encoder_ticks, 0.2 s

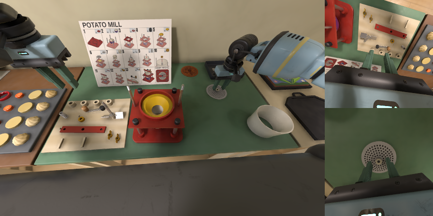R joints 118 47 -98 82 -90 83 -145, 581 -330 37, 0 -1 -100, -1 100 -1, 38. L joints 132 55 -82 112 105 -104 60, 450 264 224, -1 -1 -100, 0 100 -1, 31. Torso joints 383. Base. Head -4 56. Camera 193 -5 453, 55 -4 -83, -7 -100 0
3394,2588,936,2986,1026,2988,396,38,3556,2669,1110,3321,3248,862,2726,31,383,0,0,2048,2005,2689

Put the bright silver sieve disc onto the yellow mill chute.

3373,2583,932,2978,1016,2967,394,38,3556,2670,1110,3322,3249,862,2727,31,383,0,0,2048,2006,2688
